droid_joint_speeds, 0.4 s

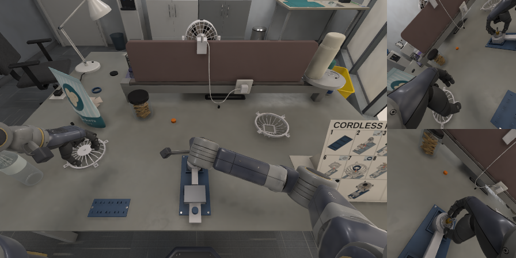R joints 20 51 -84 103 16 -91 70, 462 -6 64, 0 0 -100, 100 3 0, 32, tips 15 24 124, 23 72 125, 6 69 124, -10 41 59, -22 40 54. L joints 88 54 -63 112 72 -89 -15, 410 345 172, 0 0 -100, -91 42 0, 50, tips 15 -14 124, 23 -79 125, 6 -79 125, -10 -40 66, -21 -39 59. Torso joints 515. Base. Head 0 48. Camera 111 1 625, 67 0 -74, 0 -100 0

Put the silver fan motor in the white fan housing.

[-0.01, 0.02, 0.04, 0.03, 0.03, -0.05, -0.01, 0.66, 0.000, 0.001, 0.002, 0.000, -0.006, 0.001, -0.001, -0.003, 0.000, 0.000, 0.000, 0.007, 0.000, -0.001, 0.007, 0.00, 0.00, 0.00, 0.00, 0.00, 0.00, 0.00, 0.48, 0.000, 0.000, 0.000, 0.000, 0.000, 0.000, 0.000, 0.000, 0.000, 0.000, 0.000, 0.000, 0.000, 0.000, 0.000, 0.000, 0.000, 0.000, 0.000, 0.00, 0.00]
